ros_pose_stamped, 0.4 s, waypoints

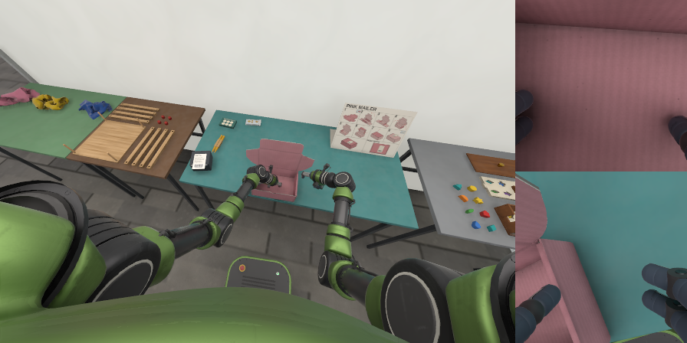R 589 -213 923, 36 13 -93, -34 -90 -26, 65, tips 0 -42 146, 12 41 146, -12 40 147. L 596 6 820, 31 1 -95, -7 -100 -3, 109, tips 0 64 145, 12 -62 147, -12 -63 146. Base. Camera 97 9 1748, 53 7 -85, 14 -99 0
right_pose: {position: {x: 0.5894, y: -0.2128, z: 0.9233}, orientation: {x: -0.961, y: 0.196, z: -0.165, w: 0.100}}
right_gripper: {position: 0.0650}
right_thumb: {thumb_x: 0.0000, thumb_y: -0.0416, thumb_z: 0.1456}
right_index: {index_x: 0.0115, index_y: 0.0406, index_z: 0.1465}
right_middle: {middle_x: -0.0115, middle_y: 0.0405, middle_z: 0.1466}
left_pose: {position: {x: 0.5958, y: 0.0059, z: 0.8200}, orientation: {x: -0.987, y: 0.036, z: -0.157, w: 0.010}}
left_gripper: {position: 0.1089}
left_thumb: {thumb_x: 0.0000, thumb_y: 0.0638, thumb_z: 0.1452}
left_index: {index_x: 0.0115, index_y: -0.0617, index_z: 0.1468}
left_middle: {middle_x: -0.0115, middle_y: -0.0627, middle_z: 0.1461}
base: {forward: 0.0000, left: 0.0000, turn_left: 0.000}

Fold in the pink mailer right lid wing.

right_pose: {position: {x: 0.6019, y: -0.2559, z: 0.9272}, orientation: {x: -0.933, y: 0.315, z: -0.067, w: 0.163}}
right_gripper: {position: 0.0656}
right_thumb: {thumb_x: 0.0000, thumb_y: -0.0417, thumb_z: 0.1455}
right_index: {index_x: 0.0115, index_y: 0.0414, index_z: 0.1465}
right_middle: {middle_x: -0.0115, middle_y: 0.0406, middle_z: 0.1465}
left_pose: {position: {x: 0.5951, y: 0.0064, z: 0.8086}, orientation: {x: -0.987, y: 0.037, z: -0.157, w: 0.008}}
left_gripper: {position: 0.0940}
left_thumb: {thumb_x: 0.0000, thumb_y: 0.0632, thumb_z: 0.1458}
left_index: {index_x: 0.0115, index_y: -0.0619, index_z: 0.1468}
left_middle: {middle_x: -0.0115, middle_y: -0.0547, middle_z: 0.1479}
base: {forward: 0.0001, left: 0.0000, turn_left: 0.000}
